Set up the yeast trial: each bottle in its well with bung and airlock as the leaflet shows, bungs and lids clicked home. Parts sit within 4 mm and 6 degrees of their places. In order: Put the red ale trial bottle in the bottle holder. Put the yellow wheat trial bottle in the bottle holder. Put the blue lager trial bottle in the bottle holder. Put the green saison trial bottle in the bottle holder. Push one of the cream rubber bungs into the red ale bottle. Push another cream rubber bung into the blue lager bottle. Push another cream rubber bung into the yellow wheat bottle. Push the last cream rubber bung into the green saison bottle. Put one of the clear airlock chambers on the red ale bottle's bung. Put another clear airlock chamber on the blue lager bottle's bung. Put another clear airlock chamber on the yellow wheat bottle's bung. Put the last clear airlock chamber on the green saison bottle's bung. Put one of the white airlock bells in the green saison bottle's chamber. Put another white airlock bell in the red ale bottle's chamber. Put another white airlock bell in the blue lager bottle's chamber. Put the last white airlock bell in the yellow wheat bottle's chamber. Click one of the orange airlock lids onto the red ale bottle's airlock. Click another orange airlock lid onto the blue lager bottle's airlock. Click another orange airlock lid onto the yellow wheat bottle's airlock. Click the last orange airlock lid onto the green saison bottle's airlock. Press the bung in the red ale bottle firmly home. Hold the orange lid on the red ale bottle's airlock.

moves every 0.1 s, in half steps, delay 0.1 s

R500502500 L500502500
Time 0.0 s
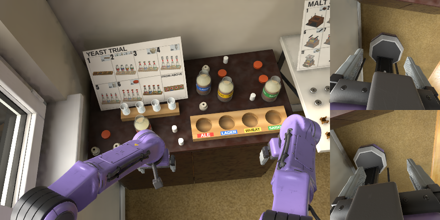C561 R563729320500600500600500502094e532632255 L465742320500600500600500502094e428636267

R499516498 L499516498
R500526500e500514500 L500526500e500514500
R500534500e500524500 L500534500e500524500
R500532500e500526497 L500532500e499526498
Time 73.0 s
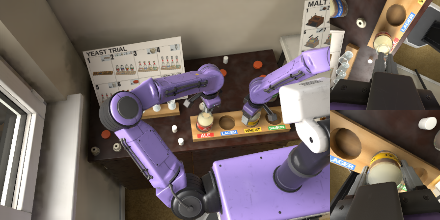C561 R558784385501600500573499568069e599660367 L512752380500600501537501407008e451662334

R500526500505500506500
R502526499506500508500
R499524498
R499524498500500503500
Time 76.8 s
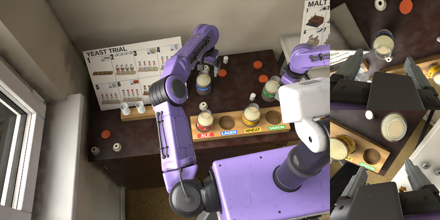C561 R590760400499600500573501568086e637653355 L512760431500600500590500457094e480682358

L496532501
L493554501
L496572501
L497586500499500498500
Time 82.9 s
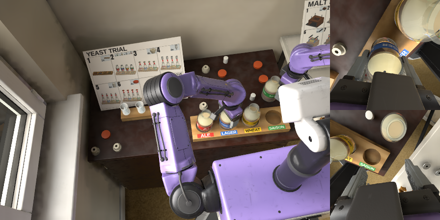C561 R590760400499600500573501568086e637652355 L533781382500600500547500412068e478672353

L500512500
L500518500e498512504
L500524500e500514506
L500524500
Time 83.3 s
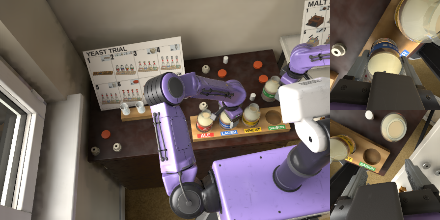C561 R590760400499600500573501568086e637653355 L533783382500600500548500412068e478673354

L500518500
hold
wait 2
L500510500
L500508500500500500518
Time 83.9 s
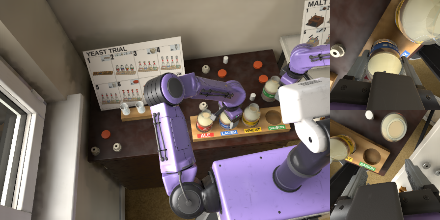C561 R590760400499600500573501568086e637653355 L533783383500600500547500412068e478674354

hold
hold
hold
hold
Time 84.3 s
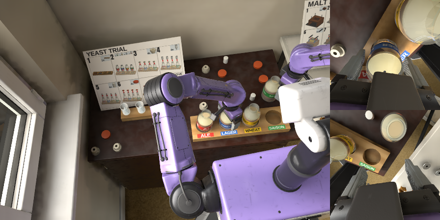C561 R590760400499600500573501568086e637653355 L533783383500600500547500412086e478673354

hold
R496506511500502500508 L500498500
R492502525500506500500 L500484500
R486496551500512500500e484512521 L500456500
R481492571500518500500e475516529 L499434498
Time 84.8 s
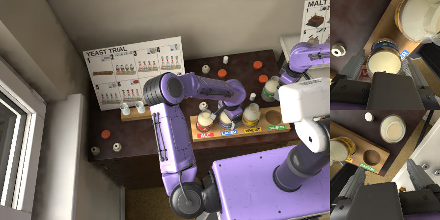C561 R590759402499600500574501567094e637653356 L533781383500600500547500412086e477672353

R478498579500520500500e467522538 L500410500
R478510573500518500500e464524538 L494402500
R486526548 L473408499
R492534522 L446426498
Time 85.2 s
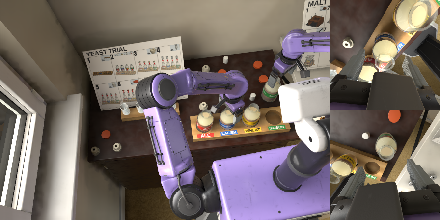C561 R586757415500600499581501558094e631657362 L533765383500600500547500412086e473664347

R498528504 L414464497e425486454
L392498496e416504456
L380520497e413516458
R500510500 L378526498e416518453
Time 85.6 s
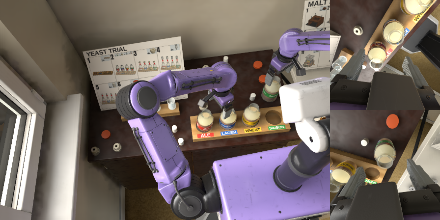C561 R585760418499600499582501557094e629659365 L520754382500600500547500412086e460660338

L380526497e419522450
L382526497e425526448
L390524496e433526449
L401524497e446526454
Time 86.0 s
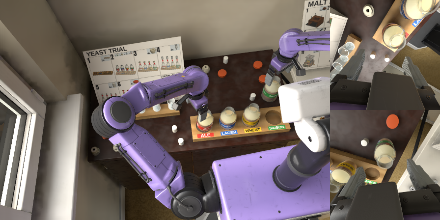C561 R585760418499600500582501557094e629659364 L498757382501600500547500412086e445664329

L425522498
L452518499
L476514499
hold
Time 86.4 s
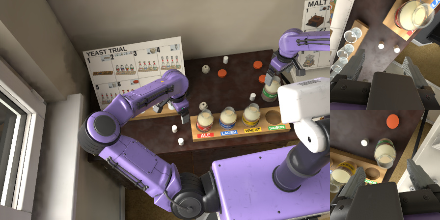C561 R585760418499600500582501557094e629659364 L483759381501600500547499412086e437668322

hold
hold
R498520501
R497532503
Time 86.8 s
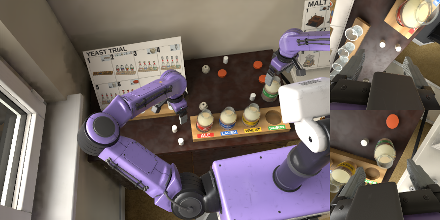C561 R585761418499600500582501557094e629659365 L482759381500600500547500412086e436668322

R498554504502502499500
R498572504
R500586503
R500588500
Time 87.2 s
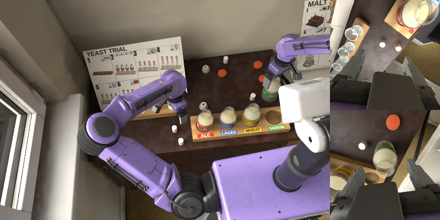C561 R585769418500600500583500556094e627662367 L482759381500600500547500412086e436668322

R500586500e486542530
R500580500e488542526
R500564500500500500500e490532519
R500548500e492522512
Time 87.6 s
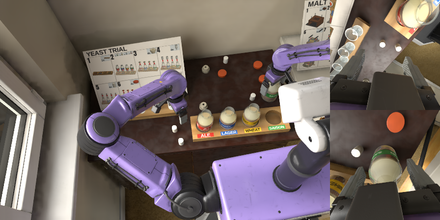C561 R585784419500600500583500556094e623671374 L482759381500600500547500412086e436668322

R500528500
hold
hold
hold
R500510500500500500460
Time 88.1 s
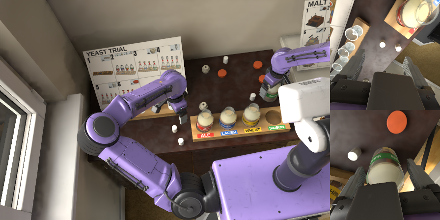C561 R585787419500600500583500556094e622672374 L482759381500600500547500412086e436668322

R500510500500500500460
R500510500500500500460
R500510500500500500490
R500502500500500500490
R500492500500500500490
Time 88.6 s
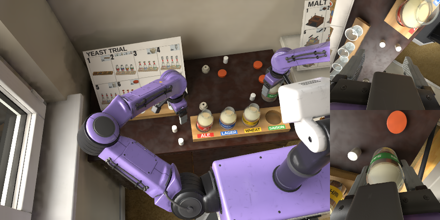C561 R585787419500600500583500556069e622672374 L482759381500600500547500412086e436668322

R500480500
R499472498
R499474498
R499486498
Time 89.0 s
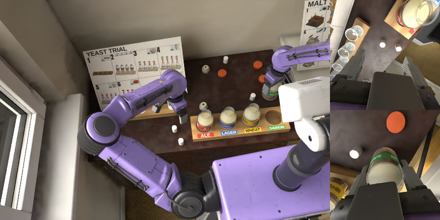C561 R585782419500600500583500556069e624669373 L482759381500600500547500412086e436668322

hold
hold
R500508500
hold
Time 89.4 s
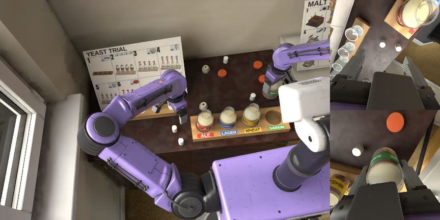C561 R585780419500600500583500556069e624668372 L482759381500600500547500412086e436668322

R499502498500498500500
R500494497500492500500
R500480497500484500500
R501464492500472500500
